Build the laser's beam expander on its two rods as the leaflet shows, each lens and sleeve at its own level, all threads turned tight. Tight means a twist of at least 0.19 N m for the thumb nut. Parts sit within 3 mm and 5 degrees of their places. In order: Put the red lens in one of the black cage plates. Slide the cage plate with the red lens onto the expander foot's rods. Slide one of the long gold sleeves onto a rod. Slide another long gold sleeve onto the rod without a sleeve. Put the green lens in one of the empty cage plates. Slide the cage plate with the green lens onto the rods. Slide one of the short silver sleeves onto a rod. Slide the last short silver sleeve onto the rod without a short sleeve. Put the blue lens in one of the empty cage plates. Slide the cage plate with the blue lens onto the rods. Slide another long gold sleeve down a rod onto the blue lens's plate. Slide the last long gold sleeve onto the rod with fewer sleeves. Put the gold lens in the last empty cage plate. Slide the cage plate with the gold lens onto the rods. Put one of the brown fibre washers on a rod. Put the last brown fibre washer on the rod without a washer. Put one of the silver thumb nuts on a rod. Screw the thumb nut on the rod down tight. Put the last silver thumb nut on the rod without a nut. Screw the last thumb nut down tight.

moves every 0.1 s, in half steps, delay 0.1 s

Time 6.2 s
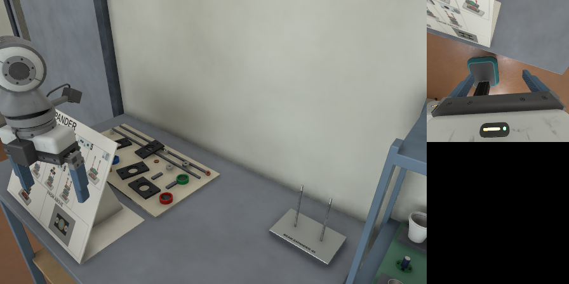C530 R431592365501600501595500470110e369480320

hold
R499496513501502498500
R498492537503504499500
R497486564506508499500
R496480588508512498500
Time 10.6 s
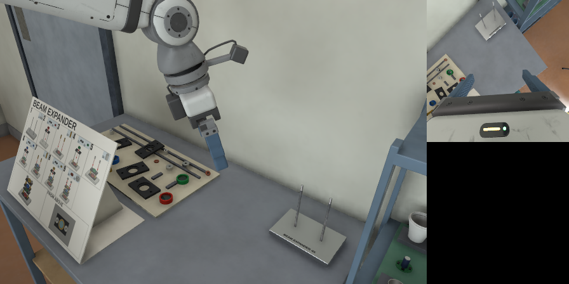C530 R502575375528596507524500403110e405498330

R500502502 B505472486
B513472493
R502500500 B523472511
B530473530
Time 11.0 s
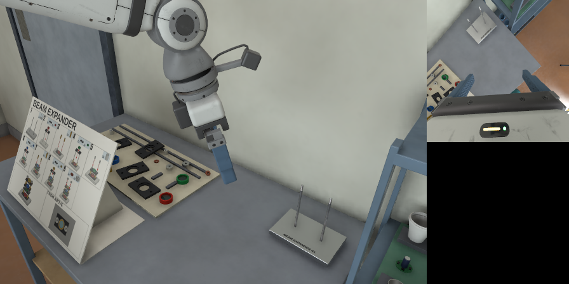C530 R507574366529596505518500402110e408498327

R499500508 B535474542
B540476553
R498498500500498500500 B545478561
B548479567
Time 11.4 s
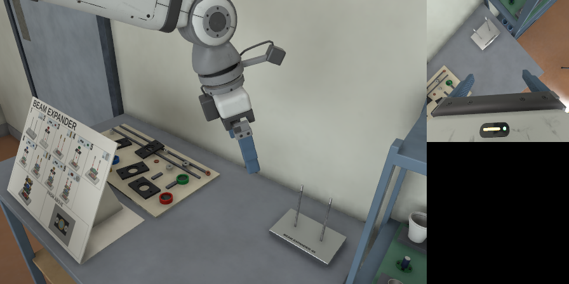C530 R515575374529596506519500402110e418498335

R500502504 B550481572
B551483573
B550486573
B547488572
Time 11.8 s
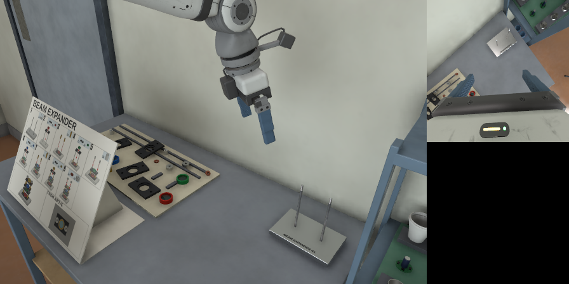C530 R524575397528596508527500404110e430498352

B543489568
B538491563
B532493559
B525494554
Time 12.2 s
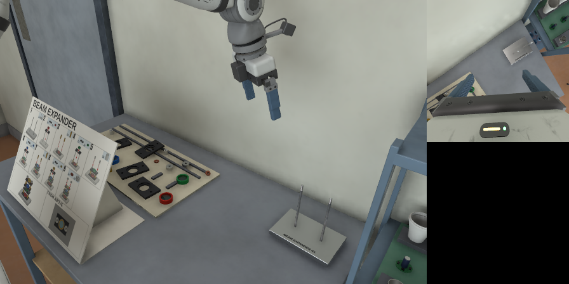C530 R530575425527596510537500407110e439498367

B516495545
B508497533
hold
R501498496
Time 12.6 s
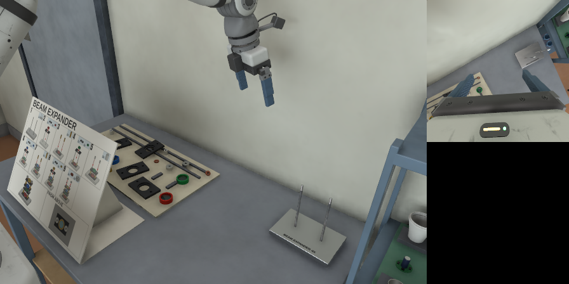C530 R528575440526596512543500410110e441498377

R501500496
hold
hold
R500498498
